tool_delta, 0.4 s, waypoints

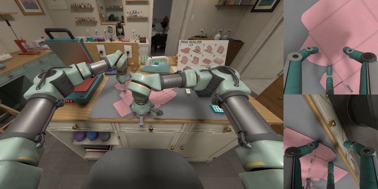R 0 421 313, 1 98 21, -87 11 -48, 75, tips 0 -45 146, 40 23 146, -39 23 146. L -116 406 570, 0 93 37, 87 -18 45, 70, tips 0 45 147, 39 -22 147, -31 -23 146. Base. Head 1 41. Camera 1307, 0 66 75, 100 0 0

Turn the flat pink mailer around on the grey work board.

R500505499500500500499t500499500i500500500m500500500 L503503503499502500505t500500500i500500500m489505500 B500500500
